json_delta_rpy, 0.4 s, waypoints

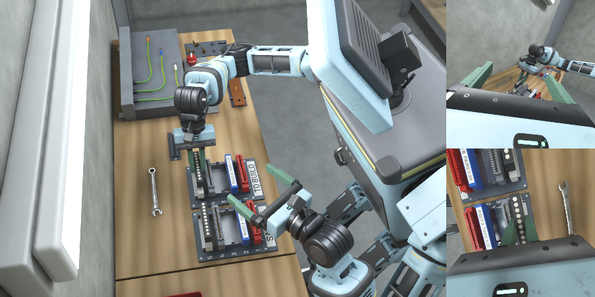R 483 -192 99, 6 40 -91, 99 -14 0, 18. L 418 51 319, 43 -90 -7, -90 -43 -1, 110. Base. Camera 653 556 1122, -20 -60 -77, -95 31 0

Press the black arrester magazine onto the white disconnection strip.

{"right": {"position": {"x": 0.1, "y": -0.6, "z": -17.7}, "rotation": {"roll": 0.0, "pitch": 0.0, "yaw": -0.1}, "grip": 0.00}, "base": {"forward": -0.1, "left": 0.1, "turn_left": 0.0}}
